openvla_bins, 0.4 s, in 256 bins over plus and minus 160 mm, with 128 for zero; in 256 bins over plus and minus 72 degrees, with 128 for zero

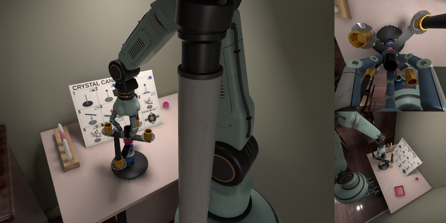R -152 66 822, -7 80 60, 99 0 11, 39, tips 0 -28 146, 24 14 146, -24 14 146. Base. Camera 769, 7 -80 -59

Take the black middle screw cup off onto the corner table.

128 128 128 128 128 127 45 128 132 128 124 126 128 132 126 128 128 128 128
